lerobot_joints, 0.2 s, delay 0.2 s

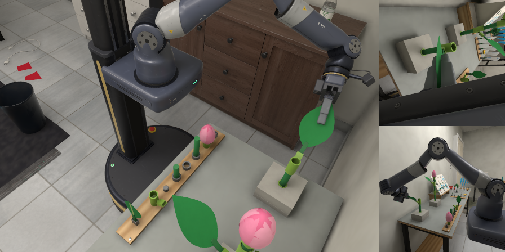R joints -26 61 58 -56 84 38, 632 78 256, 21 -81 -55, 0 -56 83, 3. Torso joints 544. Base. Camera 641 -576 850, -38 52 -77, 79 61 2
{"j1.pos": -26.1, "j2.pos": 60.6, "j3.pos": 57.7, "j4.pos": -55.5, "j5.pos": 83.7, "j6.pos": 38.2, "grip.pos": 2, "t1.pos": 544.2, "forward.pos": 0.0, "left.pos": 0.0, "turn_left.pos": 0.0}

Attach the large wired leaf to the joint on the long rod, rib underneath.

{"j1.pos": -25.9, "j2.pos": 60.6, "j3.pos": 58.0, "j4.pos": -55.7, "j5.pos": 83.3, "j6.pos": 38.3, "grip.pos": 27, "t1.pos": 543.9, "forward.pos": 0.0, "left.pos": -0.1, "turn_left.pos": 0.0}
